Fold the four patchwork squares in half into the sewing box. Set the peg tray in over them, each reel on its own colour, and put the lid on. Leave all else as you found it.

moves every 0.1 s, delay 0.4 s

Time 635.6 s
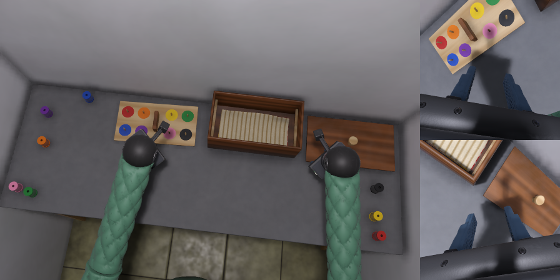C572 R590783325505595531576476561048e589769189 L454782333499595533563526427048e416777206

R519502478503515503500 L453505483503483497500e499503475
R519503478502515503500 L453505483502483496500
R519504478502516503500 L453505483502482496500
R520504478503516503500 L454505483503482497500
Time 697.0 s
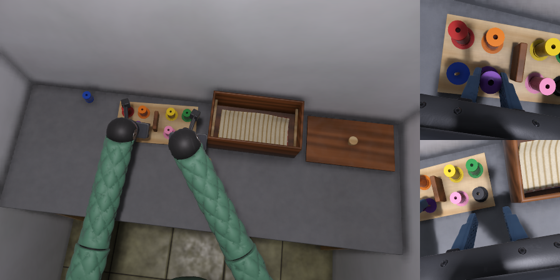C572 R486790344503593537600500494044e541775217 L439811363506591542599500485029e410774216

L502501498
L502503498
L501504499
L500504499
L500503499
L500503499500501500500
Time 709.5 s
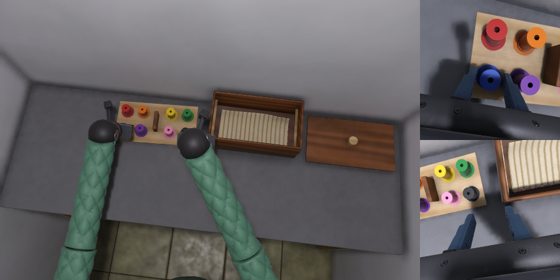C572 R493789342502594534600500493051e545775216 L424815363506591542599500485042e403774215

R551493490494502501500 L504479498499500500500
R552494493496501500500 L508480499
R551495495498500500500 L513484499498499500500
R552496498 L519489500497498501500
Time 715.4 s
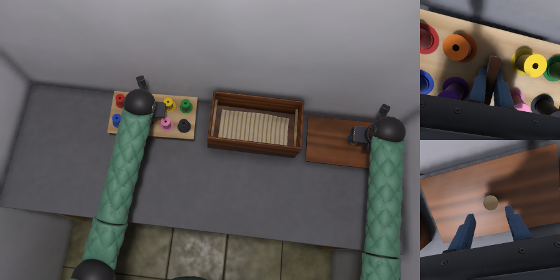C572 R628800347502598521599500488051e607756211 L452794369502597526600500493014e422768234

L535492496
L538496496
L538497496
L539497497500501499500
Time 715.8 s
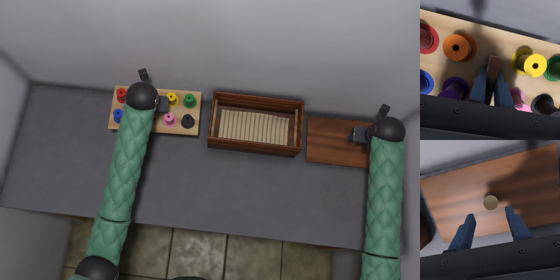C572 R628800347502598521599500488051e607756211 L457783368502597526600500493014e424766236

L537498497
L539497496e516491511
L538498496500501500500e506490515
L538498496e510490514
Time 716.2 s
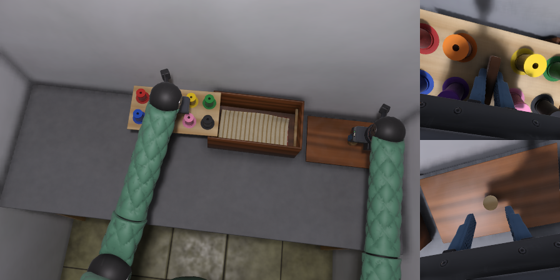C572 R628800348502598521599500488051e607756211 L474782368502597526600501492014e433765238

L538497496e514489514
L539496496e509488517
L537497497e510487517
L537498497500501499500e510487518
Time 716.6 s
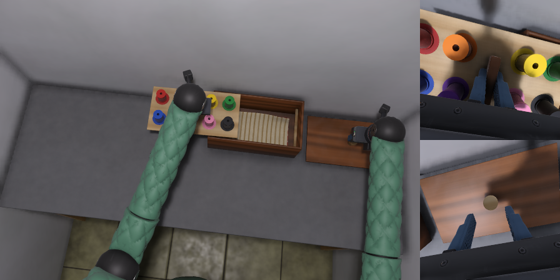C572 R628800347502598521599500488051e607756211 L491782367502597526600501491014e438762240

L538497496e509485520
L537497496500501500500e513485518
L539496496e513482521
L538497496e513481521
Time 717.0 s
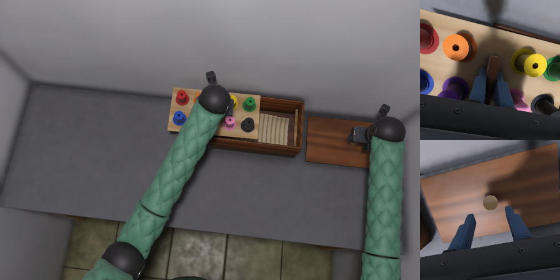C572 R628800347502598521599500488051e607756211 L507782366502597526600500490014e442759245

L535496497501501499500e509480523
L532497496e512481520
L526498497e514483516
L522500497500501500500e512483517
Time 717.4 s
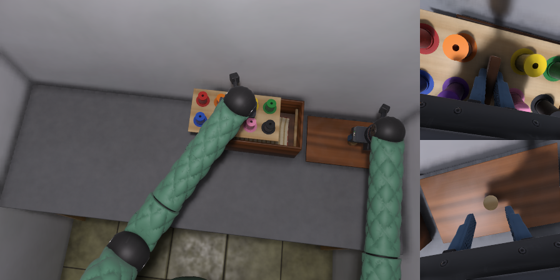C572 R628800347502598521599500488051e607756211 L524782365502597526599501489014e446754251

L516503497e508485516
L508507499e506490510
L502509499e507494505
L499507498e506495503
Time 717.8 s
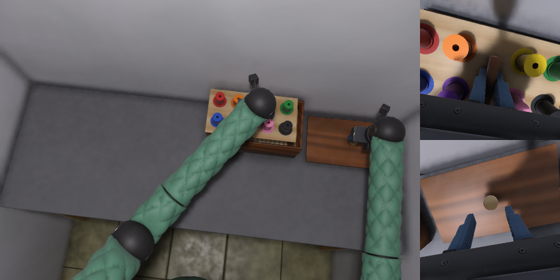C572 R628800347502598521599500488051e607756211 L538782364503597526599500488014e449748257

L499502498
hold
R499498499
hold
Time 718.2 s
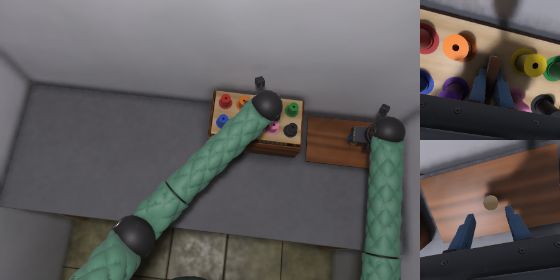C572 R628800348502598521599500489051e607757211 L541787364503597526599500488014e450746260

hold
L499498499
L499499499
L499501499
L499503499
L499504498
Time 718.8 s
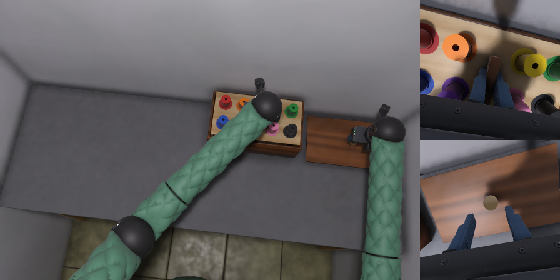C572 R628800348502598521599500488051e607756211 L541788364503597526599500488014e450746260

L499503498
L499502499
L499502499
L499503499
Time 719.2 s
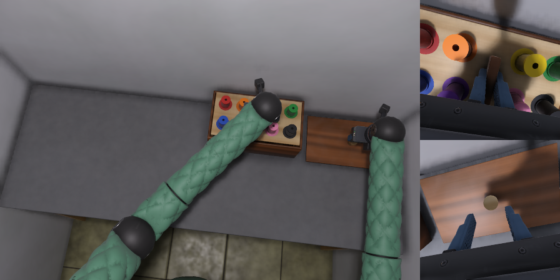C572 R628800348502598521599500488051e607756211 L541789364503597526599500488014e450746260

L499503499
L499503499
L498503498
L498503498
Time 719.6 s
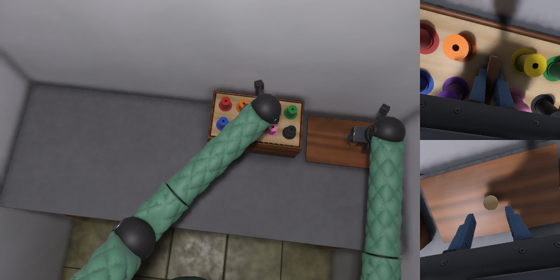C572 R628800348502598521599500488051e607756211 L541792364503597526599500488014e450746259

L499503499
L499502499
L499502499
L499503499
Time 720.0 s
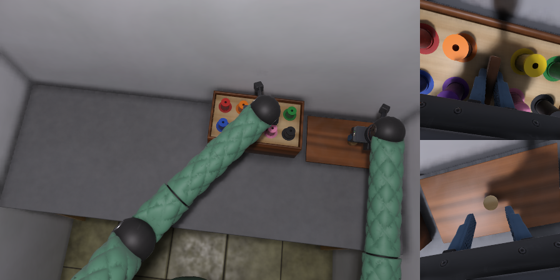C572 R628800348502598521599500488051e607756211 L541794364503597526599500488014e450747259

L499503499
L499503499
L499503499
L499503498
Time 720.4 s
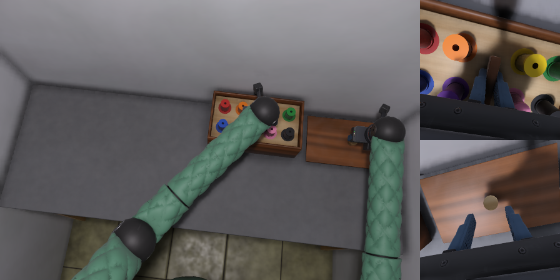C572 R628800348502598521599500488051e607756211 L541797364503597526599500488014e450747258

L499503498
L499502499
L499502499
L499503499
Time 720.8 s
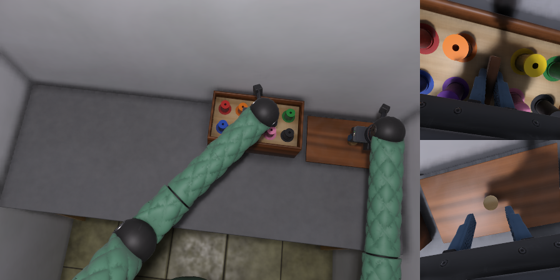C572 R628800348502598521599500488051e607756211 L541799364503597526599500488014e451747258

L499504499
L499503499
L499501498
hold
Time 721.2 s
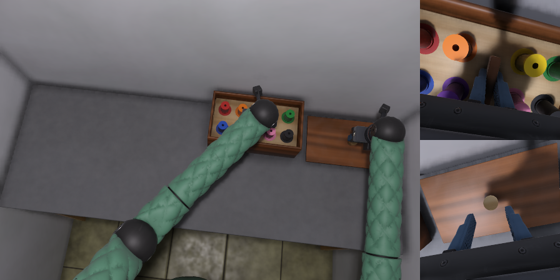C572 R628800348502598521599500488051e607756211 L541802364503597526599500488014e451747258

L498498499500499500500
hold
L499498499500500500520
L499499499
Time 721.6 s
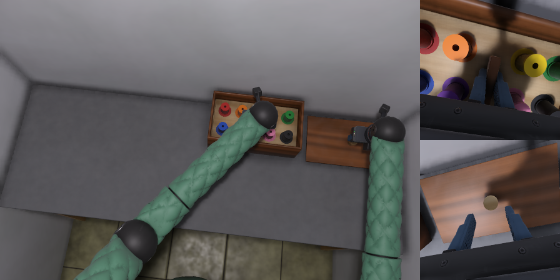C572 R628800348502598521599500488051e607756211 L541804364503597526599500488014e451747257

hold
hold
hold
L499496499
R499498499 L499494499
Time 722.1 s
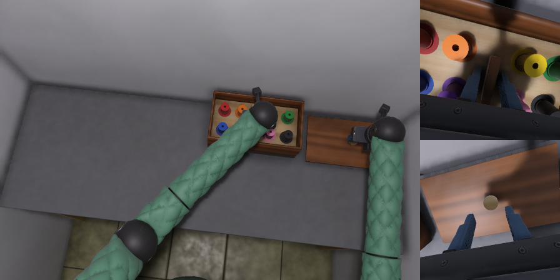C572 R628800348502598521599500488051e607756211 L541804364503597526599500488034e451747257

R499499499 L499489498
R499500499 L499484498
R499500500 L499479498
R499501500 L499474498
R499502500 L499472498
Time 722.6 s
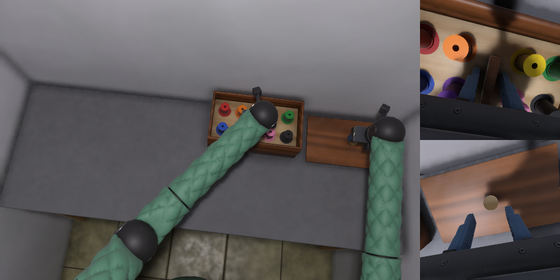C572 R628800348502598521599500488051e607756211 L541803364503597526599500488034e451747258

R499503500 L499470498e503491510
R500504500 L497471497e501492510
R500505500 L494472496
R499505500 L486478493
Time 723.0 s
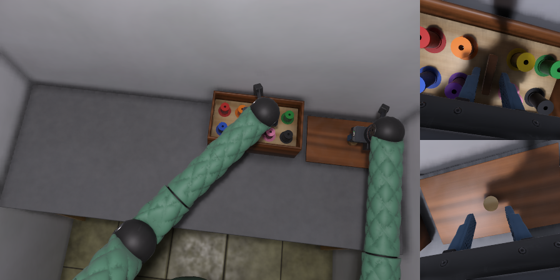C572 R628801348502598521599500488051e607756211 L541795363503597526599500488034e451747258

R499505500 L477485490501501500500
R499506501 L467493487503502499500
R499507501 L462496485503502499500
R499507501 L458499484502502500500
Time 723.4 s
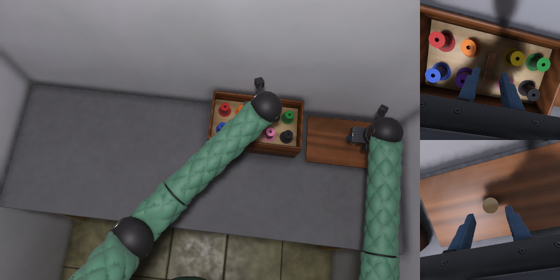C572 R629803348502598521599500489051e606757212 L540784363503597526599500488034e448747260

R499508501 L458499484503502500500
R499508501 L459500484503502499500e464512487
R500508501 L457500483503502499500e462511487
R500506501 L457499484503502500500
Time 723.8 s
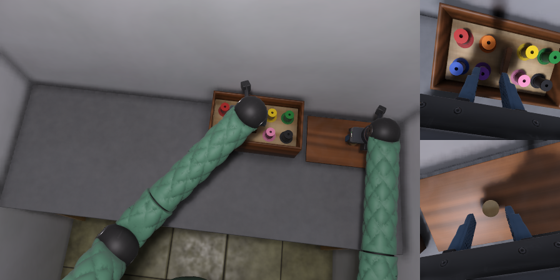C572 R629807349502598521599500488051e605757212 L528780358505596529599500486034e437754255

R500506501500499500500 L457500483502502500500
R500506501 L458499483502502499500
R500506501 L458499484503502499500
R500504500 L459499484503502500500
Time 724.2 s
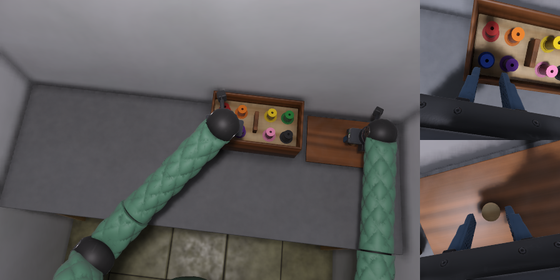C572 R629811350502598521599500488051e604757213 L511780351506594533599499483034e419760247

R500503500 L461499485502502500500
R500503500 L465499486502501500500
R499503500 L469498488502501499500
R499502500 L474499489502501500500e476499491
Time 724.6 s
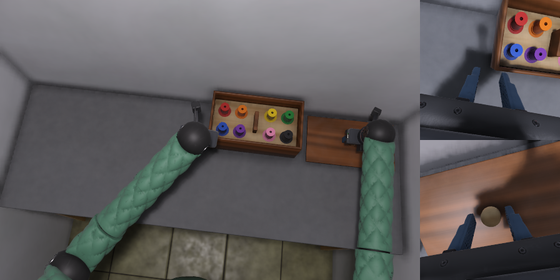C572 R629814351502598520599500489051e604757215 L493780344508593537598499480034e403765238

R499501499 L479499491501501500500
R500500499 L485499494501501500500
L490499496
L495499497
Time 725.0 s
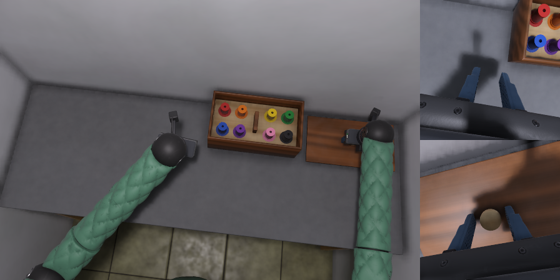C572 R629816351502598521599500489051e603757215 L478780338510591539597500478034e389767230

hold
hold
R499498499500500500460
R499498499500500500460
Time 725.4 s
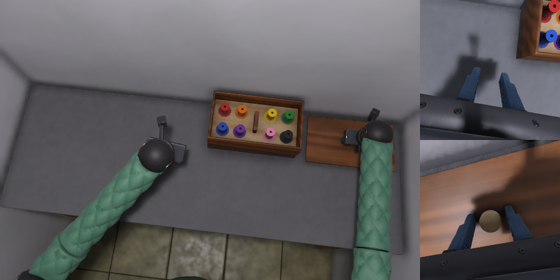C572 R629817351502598521599500489051e603757215 L472780336510591541597500476034e382766226

R499498499500500500460
R499498499500500500464
hold
R499497499 L499498499
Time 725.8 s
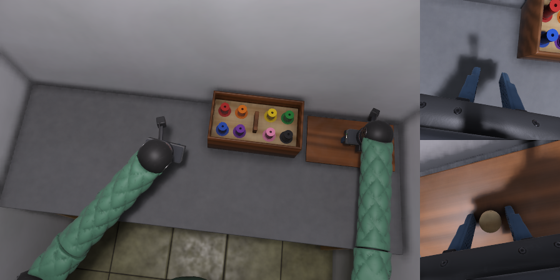C572 R629817351502598520599500489047e603757215 L471780336510591541597500476034e381766226

R499495499
R499490499
R498484499
R498478499
R498473499
R498468500
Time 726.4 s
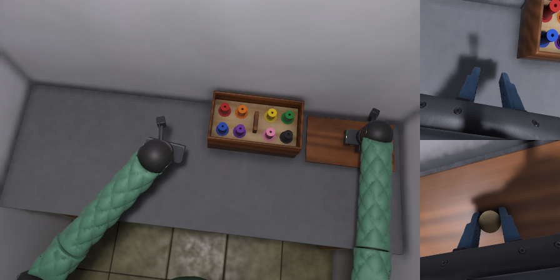C572 R629817351502598520599501489031e603757216 L471780336510591541597500476034e381766226

R497466499
R497464500
R497465499
R498465499
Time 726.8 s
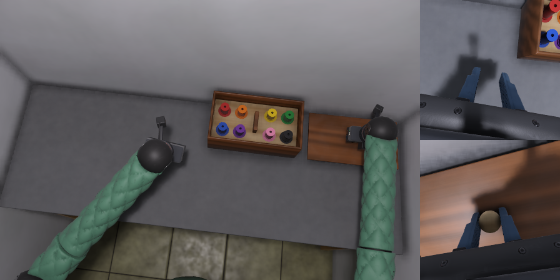C572 R628808351502598520599500489031e605757215 L471780336510591541597500476034e381766226

R498465499e502496510
R494467500
R488468501
R479475502
